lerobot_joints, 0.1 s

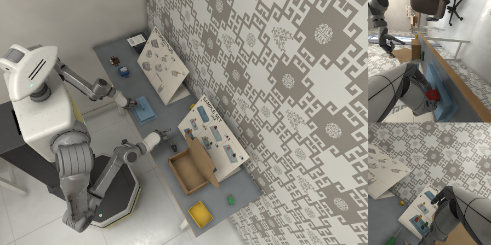R joints -22 18 -35 128 -40 -34 43, 445 -148 171, 60 10 -80, 78 14 61, 67, tips 9 -6 134, 16 107 136, 7 47 80, -11 43 71. L joints -4 53 -56 113 -34 -15 4, 426 192 44, 75 4 -66, -6 100 -2, 14, tips 15 -28 134, 16 -69 135, 7 -48 68, -11 -46 60. Torso joints 913. Base. Camera 184 -635 1386, 30 37 -88, 86 -50 8
{"right_j1.pos": -22.2, "right_j2.pos": 17.7, "right_j3.pos": -35.0, "right_j4.pos": 127.9, "right_j5.pos": -39.8, "right_j6.pos": -34.2, "right_j7.pos": 43.2, "right_grip.pos": 65, "right_thumb_x.pos": 9.3, "right_thumb_y.pos": -6.4, "right_thumb_z.pos": 133.9, "right_index_x.pos": 16.0, "right_index_y.pos": 107.4, "right_index_z.pos": 135.7, "right_middle_x.pos": 6.7, "right_middle_y.pos": 47.1, "right_middle_z.pos": 80.4, "right_ring_x.pos": -10.8, "right_ring_y.pos": 43.4, "right_ring_z.pos": 71.0, "left_j1.pos": -3.8, "left_j2.pos": 52.7, "left_j3.pos": -56.3, "left_j4.pos": 112.9, "left_j5.pos": -33.8, "left_j6.pos": -15.1, "left_j7.pos": 4.2, "left_grip.pos": 14, "left_thumb_x.pos": 14.9, "left_thumb_y.pos": -28.4, "left_thumb_z.pos": 134.0, "left_index_x.pos": 16.5, "left_index_y.pos": -69.4, "left_index_z.pos": 135.3, "left_middle_x.pos": 7.5, "left_middle_y.pos": -48.1, "left_middle_z.pos": 67.6, "left_ring_x.pos": -11.1, "left_ring_y.pos": -46.2, "left_ring_z.pos": 60.2, "t1.pos": 912.8, "forward.pos": 0.0, "left.pos": 0.0, "turn_left.pos": 0.0}

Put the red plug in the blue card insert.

{"right_j1.pos": -19.3, "right_j2.pos": 16.0, "right_j3.pos": -36.7, "right_j4.pos": 127.0, "right_j5.pos": -39.7, "right_j6.pos": -42.6, "right_j7.pos": 40.6, "right_grip.pos": 53, "right_thumb_x.pos": 11.3, "right_thumb_y.pos": 3.6, "right_thumb_z.pos": 133.9, "right_index_x.pos": 16.0, "right_index_y.pos": 98.4, "right_index_z.pos": 135.7, "right_middle_x.pos": 6.6, "right_middle_y.pos": 46.6, "right_middle_z.pos": 80.5, "right_ring_x.pos": -10.8, "right_ring_y.pos": 43.4, "right_ring_z.pos": 70.9, "left_j1.pos": -3.9, "left_j2.pos": 52.5, "left_j3.pos": -56.1, "left_j4.pos": 112.4, "left_j5.pos": -33.8, "left_j6.pos": -14.7, "left_j7.pos": 4.2, "left_grip.pos": 14, "left_thumb_x.pos": 15.0, "left_thumb_y.pos": -27.7, "left_thumb_z.pos": 134.0, "left_index_x.pos": 16.4, "left_index_y.pos": -70.0, "left_index_z.pos": 135.4, "left_middle_x.pos": 7.4, "left_middle_y.pos": -48.2, "left_middle_z.pos": 67.6, "left_ring_x.pos": -11.1, "left_ring_y.pos": -46.2, "left_ring_z.pos": 60.1, "t1.pos": 912.7, "forward.pos": 0.0, "left.pos": -0.1, "turn_left.pos": 0.0}
